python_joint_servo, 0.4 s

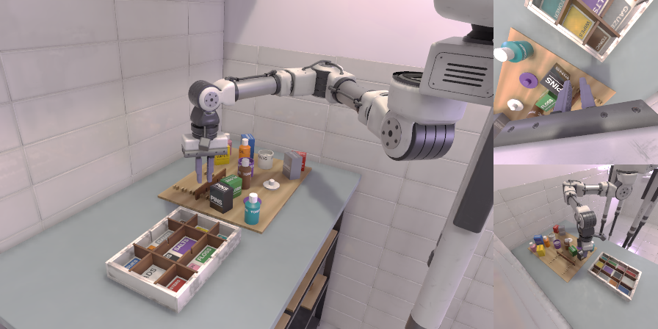R joints 41 94 -92 110 92 -86 -77, 698 112 120, 1 0 -100, 56 83 1, 16. Torso joints 662. Base. Camera 140 711 562, 52 -74 -44, -80 -60 6
arm.servo_j([0.723, 1.634, -1.612, 1.925, 1.611, -1.505, -1.342])
arm.gripper.move(0.016)
torso.move(0.662)
base.move(0.000, 0.000, 0.000)

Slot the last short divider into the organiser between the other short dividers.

arm.servo_j([0.785, 1.626, -1.618, 1.845, 1.604, -1.510, -1.185])
